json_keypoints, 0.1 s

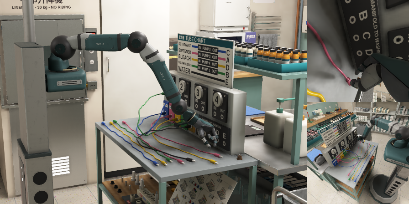R 666 -328 50, 10 -55 -83, 99 15 2, 8, tips 15 30 124, 15 63 125, 6 44 74. Camera -388 -2023 707, 40 89 -22, 91 -41 0
{"arm": {"points": [654.6, -261.7, 149.8, 652.5, -329.7, 50.0, 680.3, -325.4, 50.4], "thumb": [15.1, 30.1, 123.8], "index": [15.5, 63.1, 124.8], "middle": [6.3, 43.6, 74.0]}}

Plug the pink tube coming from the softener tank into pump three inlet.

{"arm": {"points": [655.6, -257.5, 146.7, 653.9, -330.1, 49.9, 684.3, -324.1, 49.9], "thumb": [15.1, 28.3, 124.1], "index": [15.0, 65.2, 125.1], "middle": [6.3, 43.5, 74.2]}}
